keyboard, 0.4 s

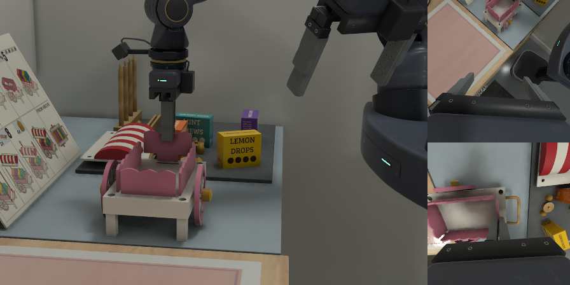R -76 319 1170, 0 100 0, 12 0 99, 3. L 141 129 718, -25 88 40, 85 0 53, 110. Base. Camera 444, 1 28 96, 100 -2 0

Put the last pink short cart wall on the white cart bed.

R> f8 x3
